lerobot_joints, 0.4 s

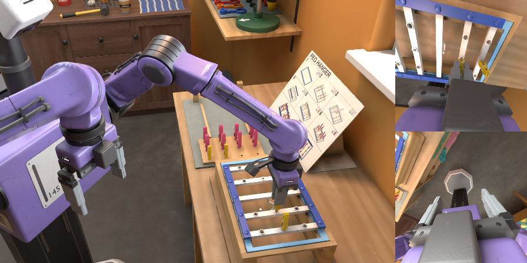R joints 150 36 74 107 100 120 -154, 346 -97 424, 0 0 -100, 0 -100 0, 94. L joints 136 -10 -15 82 40 -67 41, 579 273 172, 0 0 -100, 63 -78 0, 11. Torso joints 697. Base. Camera 752 -411 910, -42 68 -60, 86 51 -2
{"right_j1.pos": 150.3, "right_j2.pos": 35.9, "right_j3.pos": 73.7, "right_j4.pos": 107.0, "right_j5.pos": 100.3, "right_j6.pos": 120.4, "right_j7.pos": -153.8, "right_grip.pos": 100, "left_j1.pos": 135.6, "left_j2.pos": -10.5, "left_j3.pos": -15.3, "left_j4.pos": 82.2, "left_j5.pos": 40.0, "left_j6.pos": -67.4, "left_j7.pos": 41.3, "left_grip.pos": 11, "t1.pos": 697.2, "forward.pos": 0.0, "left.pos": 0.0, "turn_left.pos": 0.0}

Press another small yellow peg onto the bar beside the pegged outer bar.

{"right_j1.pos": 150.0, "right_j2.pos": 35.5, "right_j3.pos": 73.5, "right_j4.pos": 106.5, "right_j5.pos": 100.2, "right_j6.pos": 120.2, "right_j7.pos": -153.9, "right_grip.pos": 100, "left_j1.pos": 132.5, "left_j2.pos": -10.4, "left_j3.pos": -15.4, "left_j4.pos": 81.3, "left_j5.pos": 39.8, "left_j6.pos": -65.0, "left_j7.pos": 40.3, "left_grip.pos": 1, "t1.pos": 697.5, "forward.pos": 0.0, "left.pos": 0.0, "turn_left.pos": 0.0}
